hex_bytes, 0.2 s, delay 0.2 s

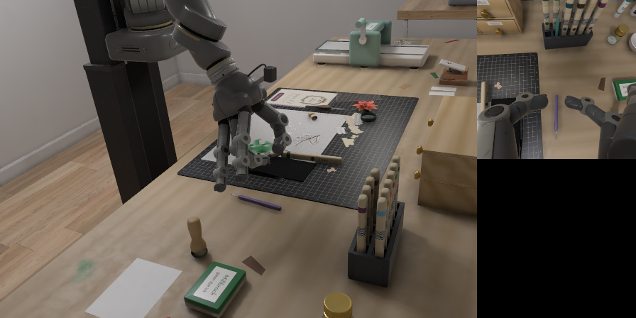R 23 406 749, 42 84 -35, -60 -4 -80, 28, tips 0 -26 158, 30 124 157, 0 24 161, -30 125 157. Camera 522, -5 47 88, 99 11 0

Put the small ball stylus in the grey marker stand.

6998198597E96EB7ECD1A800800800800800800800800800800800800
